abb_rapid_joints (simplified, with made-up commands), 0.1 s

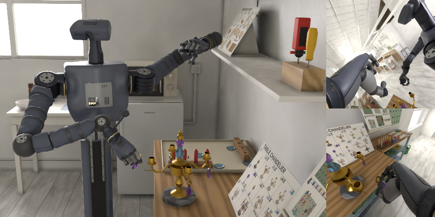R joints 53 20 -77 119 27 -69 93, 414 120 216, -13 55 -83, 98 19 -3, 1, tips 18 34 107, 19 56 108, 6 44 68, -10 41 60, -22 40 55. L joints 72 135 -48 109 6 83 113, 219 382 607, 32 -55 -77, -37 67 -64, 33, tips 15 -14 110, 15 -80 110, 7 -44 74, -9 -40 66, -21 -39 60. Torso joints 747. Base. Camera 1789 -201 829, -92 28 -26, 29 96 1
T_ROB_R: MoveAbsJ [53.1,20.4,-76.6,119.4,27.3,-69.3,93.3], v10, fine, tool0;
T_ROB_R: g_MoveTo 1.2;
T_ROB_R: Set_thumb [17.5,33.8,106.7];
T_ROB_R: Set_index [18.6,55.7,107.8];
T_ROB_R: Set_middle [6.2,44.3,67.5];
T_ROB_R: Set_ring [-10.4,41.1,60.4];
T_ROB_R: Set_little [-21.5,40.5,54.7];
T_ROB_L: MoveAbsJ [71.7,135.3,-48.5,109.5,6.0,83.0,113.3], v10, fine, tool0;
T_ROB_L: g_MoveTo 33.2;
T_ROB_L: Set_thumb [15.5,-13.7,109.7];
T_ROB_L: Set_index [15.3,-80.1,110.4];
T_ROB_L: Set_middle [6.6,-43.6,74.2];
T_ROB_L: Set_ring [-9.5,-39.8,65.7];
T_ROB_L: Set_little [-21.0,-38.9,59.6];
Set_torso [746.8];
Set_base [0.0,0.0,0.0];

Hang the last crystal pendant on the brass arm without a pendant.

T_ROB_R: MoveAbsJ [40.9,20.3,-79.0,119.8,10.1,-63.4,104.0], v500, fine, tool0;
T_ROB_R: g_MoveTo 0.3;
T_ROB_R: Set_thumb [17.6,35.9,105.5];
T_ROB_R: Set_index [18.7,52.9,106.2];
T_ROB_R: Set_middle [6.1,44.4,67.2];
T_ROB_R: Set_ring [-10.5,41.1,60.5];
T_ROB_R: Set_little [-21.0,40.5,54.5];
T_ROB_L: MoveAbsJ [71.7,135.3,-48.4,109.5,6.0,83.0,113.4], v10, fine, tool0;
T_ROB_L: g_MoveTo 32.9;
T_ROB_L: Set_index [15.8,-80.2,110.2];
T_ROB_L: Set_middle [6.6,-43.7,74.3];
T_ROB_L: Set_ring [-9.5,-39.9,65.1];
T_ROB_L: Set_little [-20.8,-38.9,59.7];
